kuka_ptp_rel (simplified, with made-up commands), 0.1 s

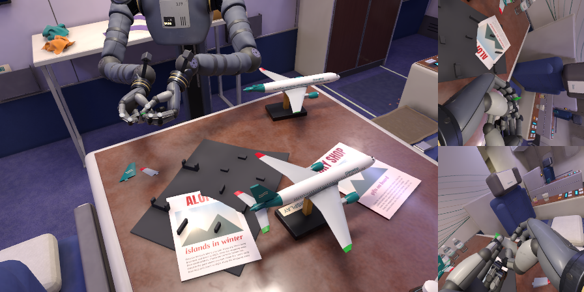R joints 54 6 -53 74 -18 -53 130, 765 26 928, 71 59 -37, 68 -71 16, 10, tips 18 28 107, 18 63 108, 6 43 68, -10 42 60, -22 40 54. L joints 57 19 -48 79 25 -48 149, 768 42 954, 63 -78 -4, -59 -51 63, 0, tips 15 -39 124, 24 -52 125, 6 -53 125, -10 -41 58, -21 -40 52. Torso joints 585. Base. Camera 1511 365 1444, -77 -12 -62, -11 99 -7

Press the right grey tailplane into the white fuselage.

R: GRIP(10.4)
R: SET_thumb({thumb_x 0.8, thumb_y -2.4, thumb_z 1.1})
R: SET_index({index_x 0.0, index_y 2.0, index_z 0.5})
